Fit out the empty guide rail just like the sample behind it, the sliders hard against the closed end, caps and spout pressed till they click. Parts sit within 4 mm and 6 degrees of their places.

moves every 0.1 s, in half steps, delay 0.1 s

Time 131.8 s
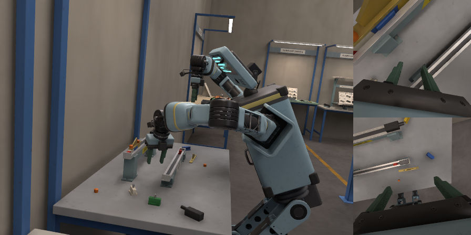C509 R529545683501600500514500599110e568509747 L486606574490597524591500541048e544537506

L446512377475504491500e490502508
L449512384475504491500e484500514
L453514396477504492500e479504518
L469522433484502495500e484506514
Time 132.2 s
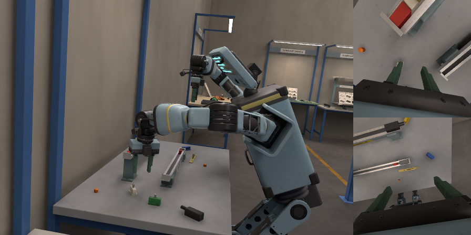C509 R529545683501600500514500599110e569509747 L475608548498600507593500538048e543539507

L485526471e490508508
L495518492e496506502
Le500502500
hold
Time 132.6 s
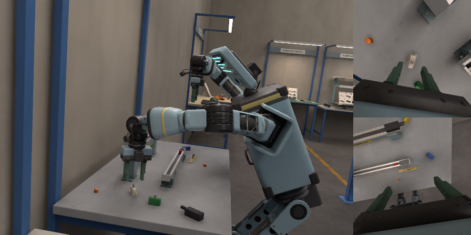C509 R529545683501600500514500599110e568509747 L471613538500600500593499537048e540541509

hold
hold
L496520502
L496540502
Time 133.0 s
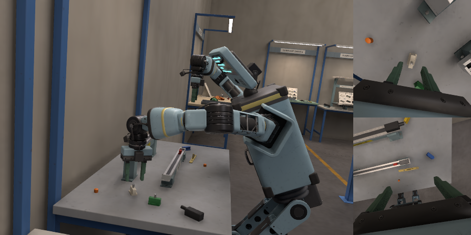C509 R529545683501600500514500599110e568509747 L471613539500600500593500537048e540541509

L497546501
L498538499
L500524500
hold
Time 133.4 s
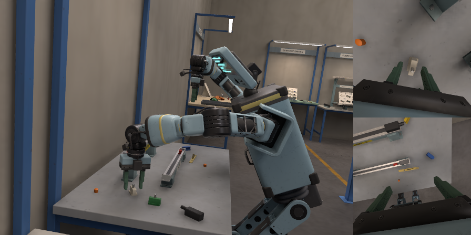C509 R529545683501600500514500599110e568509747 L470622539500600500593500537048e538544510

hold
hold
L500500500500500500460
L500500500500500500460
L500500500500500500460
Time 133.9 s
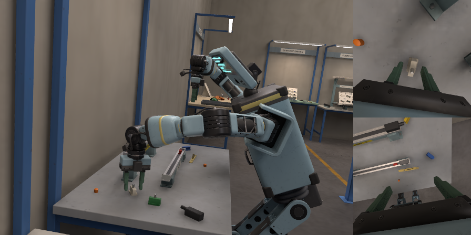C509 R529545683501600500514500599110e568509747 L470622539500600500593500537040e538545510

L500500500500500500468
hold
hold
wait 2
R504500524500510500500 L500472500
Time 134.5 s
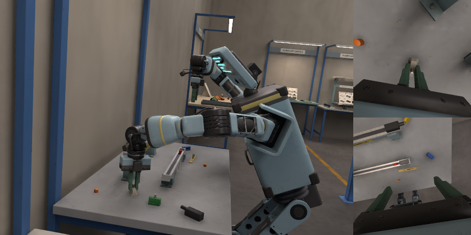C509 R529545683501600500514500599110e568509747 L470622539500600500593500537013e538545510

R510500551500520500500 L502444504e509476497
R515500584500532500500 L510420528500504500500e507466500
R519500607500542500500 L521416556500508500500e503460507
R521500618500546500500 L532440587500510500500
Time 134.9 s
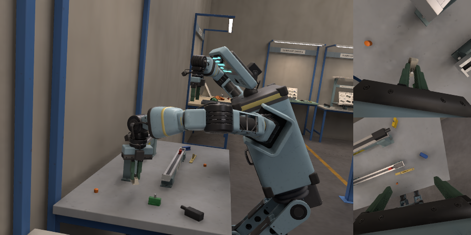C509 R531545696501600500532500595110e574512753 L472610543500600500594500535013e540540509

R521500618502546501500e568536553 L541476610498512499500
R518502616502546501500e558544547 L545494619498514499500
R519500612500544500500e549546539 L545494622500514500500
R516500593501536498500 L545496622501514498500
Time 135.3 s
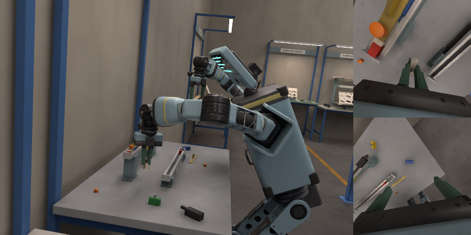C509 R535545721500600499562501579110e588520765 L480604566500600499597501526013e537534514

R512500567503526499500 L545496622501514498500
R506500532503514499500 L544496621502514501500e462482566
R501500510 L544496621502514501500e464476574
L546496620501514498500e464482582
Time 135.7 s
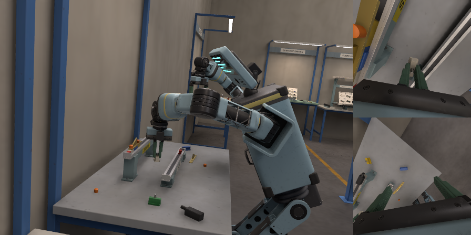C509 R536545733500600500574500567110e595526770 L489603593499600499599501516013e529530526

R500500500500500500500 L547496623501514498500e467484588
L545496622500514500500e471486593
L545494622502514501500e475492598
L545496622502514501500e481494604
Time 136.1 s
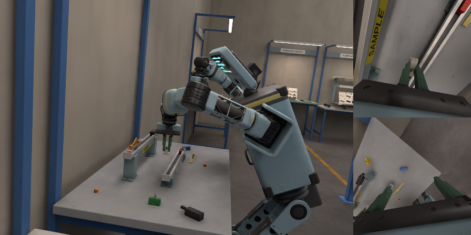C509 R536545733500600500574500567110e594526769 L499602619500600499600500505013e521526545

L545496619500514500500e487496608
L545494622500514500500e495498608
L545496622501514498500e501504613
L545496622503514499500e510504611
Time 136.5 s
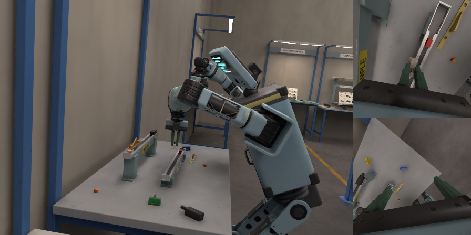C509 R536545733500600500574500567110e594526769 L509601646500600499600500495013e518526569

L546498617502512501500
L538512603502512501500
L531528582500510500500
L517534547
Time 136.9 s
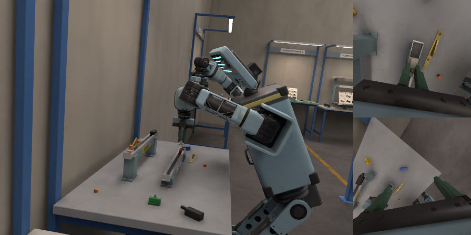C509 R536545733500600500574500567110e595526770 L517603670500600500599500486013e521529592

L505530515
L498516499
hold
L498500499
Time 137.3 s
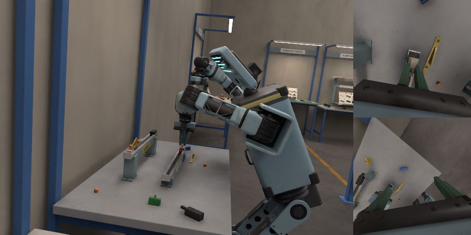C509 R536545733500600500574500567110e595526770 L519608673500600500599500485013e521533599

hold
hold
hold
L499506502e502498504
L499514502e502500501
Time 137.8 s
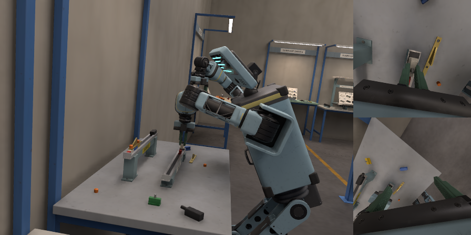C509 R536545733500600500574500567110e595526770 L519608673500600500599500485013e521533598

L499518502
L500518500
L500514500
L499512497
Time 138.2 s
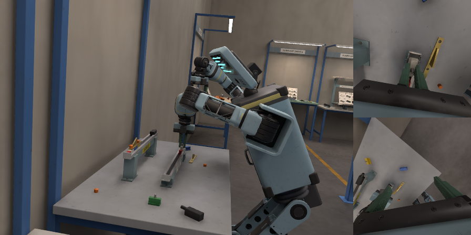C509 R536545733500600500574500567110e595526770 L519611673500600500599500485013e521534599

L497508486
L493502470
L490502449
L489502436e486482444
